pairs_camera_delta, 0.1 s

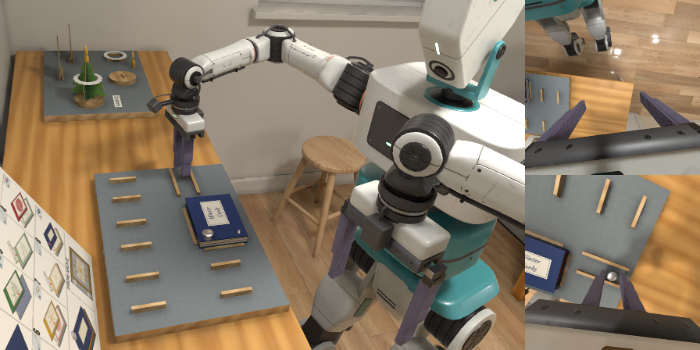R -208 -22 1323, -12 82 55, -52 -53 67, 33. L 153 179 733, -13 83 55, 56 52 -65, 128. Base. Camera 792, 12 -83 -55

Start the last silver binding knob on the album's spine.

R: position x=-2 y=+12 z=+8 rotation rx=-0.1 ry=+0.0 rz=+0.1 | L: position x=+0 y=+0 z=+0
